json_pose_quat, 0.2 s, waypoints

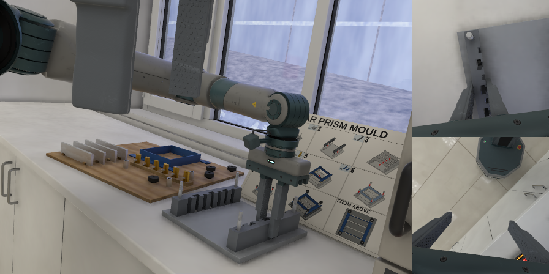R 496 -163 347, 0 0 -100, 0 100 0, 128. L 586 377 36, 0 0 -100, -82 57 0, 25. Base. Camera 575 -384 361, -19 96 -19, 97 21 13
{"right": {"position": [0.496, -0.163, 0.347], "rotation": [0.001, 0.000, -1.000, 0.001], "gripper": 0.128}, "left": {"position": [0.586, 0.377, 0.036], "rotation": [0.001, 0.464, -0.886, 0.002], "gripper": 0.025}, "base": [0.000, 0.000, 0.000]}

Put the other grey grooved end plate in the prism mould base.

{"right": {"position": [0.495, -0.164, 0.347], "rotation": [0.001, 0.000, -1.000, 0.000]}, "left": {"position": [0.585, 0.376, 0.036], "rotation": [-0.002, 0.464, -0.886, 0.001], "gripper": 0.040}}
